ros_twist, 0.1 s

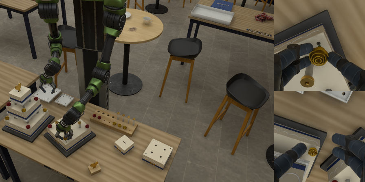R 267 -228 952, 0 0 -100, -22 98 0, 38, tips 0 -28 146, 12 27 146, -12 27 147. L 592 18 870, -7 -3 -100, 47 -88 -1, 21, tips 0 20 145, 12 -18 146, -12 -18 146. Base. Camera 1623 569 2293, -75 -8 -66, -17 98 7

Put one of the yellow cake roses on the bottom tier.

right_twist: {linear: {x: 0.000, y: 0.000, z: 0.000}, angular: {x: 0.00, y: 0.00, z: 0.00}}
right_gripper: {position: 0.039}
right_thumb: {thumb_x: 0.000, thumb_y: 0.000, thumb_z: 0.000}
right_index: {index_x: 0.000, index_y: 0.000, index_z: 0.000}
right_middle: {middle_x: 0.000, middle_y: 0.000, middle_z: 0.000}
left_twist: {linear: {x: 0.003, y: 0.007, z: -0.034}, angular: {x: 0.00, y: 0.00, z: 0.00}}
left_gripper: {position: 0.006}
left_thumb: {thumb_x: 0.000, thumb_y: 0.000, thumb_z: 0.000}
left_index: {index_x: 0.000, index_y: 0.000, index_z: 0.000}
left_middle: {middle_x: 0.000, middle_y: 0.000, middle_z: 0.000}
cmd_vel: {linear: {x: 0.000, y: 0.000}, angular: {z: 0.00}}
